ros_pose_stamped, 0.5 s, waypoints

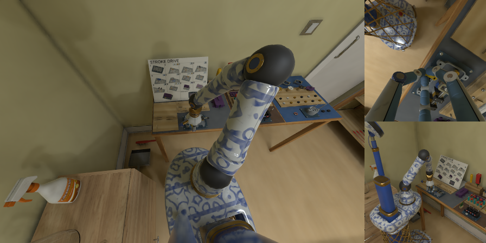R 375 -29 39, 0 1 -100, 99 -15 0, 3, tips 0 -7 146, 10 4 147, -9 5 147. Base. Head -14 57. Camera 7 134 728, 52 -13 -84, -25 -97 0
pose: {position: {x: 0.3747, y: -0.0288, z: 0.0394}, orientation: {x: -0.758, y: -0.652, z: -0.001, w: 0.003}}
gripper: {position: 0.0027}
thumb: {thumb_x: 0.0000, thumb_y: -0.0073, thumb_z: 0.1456}
index: {index_x: 0.0095, index_y: 0.0044, index_z: 0.1469}
middle: {middle_x: -0.0092, middle_y: 0.0045, middle_z: 0.1466}
base: {forward: 0.0000, left: 0.0000, turn_left: 0.000}
head: {pan: -0.251, tilt: 1.001}

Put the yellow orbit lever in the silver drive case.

pose: {position: {x: 0.3767, y: -0.0293, z: 0.0334}, orientation: {x: -0.758, y: -0.652, z: -0.024, w: -0.009}}
gripper: {position: 0.0000}
thumb: {thumb_x: 0.0000, thumb_y: 0.0008, thumb_z: 0.1411}
index: {index_x: -0.0055, index_y: -0.0006, index_z: 0.1379}
middle: {middle_x: 0.0058, middle_y: 0.0005, middle_z: 0.1386}
head: {pan: -0.253, tilt: 1.000}
